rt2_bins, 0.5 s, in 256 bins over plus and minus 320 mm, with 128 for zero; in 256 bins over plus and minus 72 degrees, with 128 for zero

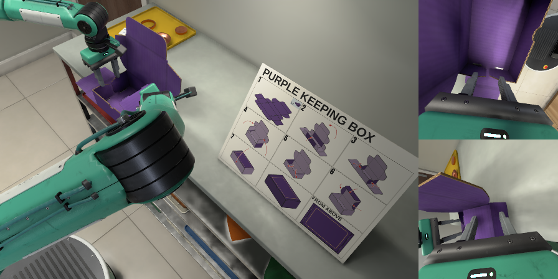R 646 -58 89, 40 62 -68, 3 -75 -66, 50. L 610 154 78, 0 0 -100, -100 -4 0, 49. Base. Camera 267 -668 802, 43 45 -78, 72 -69 0

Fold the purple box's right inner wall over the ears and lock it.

0 128 134 116 82 126 128 138 128 128 128 128 128 128 139 128 128 128
